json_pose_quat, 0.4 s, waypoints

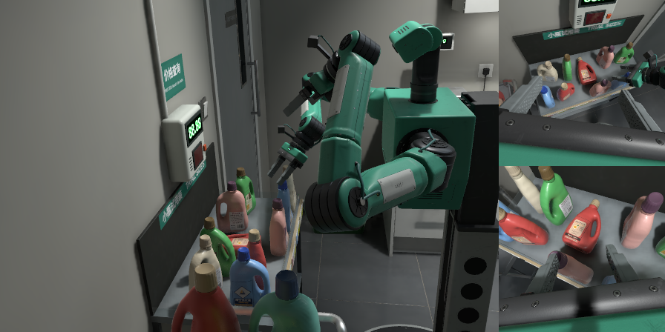R 506 -54 1074, 59 37 -72, 52 -85 -1, 68. L 391 230 1407, 66 -34 -67, -46 -89 -1, 110. Base. Camera 307 1362 1716, 18 -91 -38, -98 -17 -7
{"right": {"position": [0.506, -0.054, 1.074], "rotation": [0.105, -0.893, -0.251, -0.359], "gripper": 0.068}, "left": {"position": [0.391, 0.230, 1.407], "rotation": [0.094, 0.888, -0.220, 0.394], "gripper": 0.110}, "base": [0.000, 0.000, 0.000]}

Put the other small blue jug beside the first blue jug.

{"right": {"position": [0.510, 0.111, 1.069], "rotation": [0.089, -0.898, -0.200, -0.382]}, "left": {"position": [0.390, 0.231, 1.407]}}
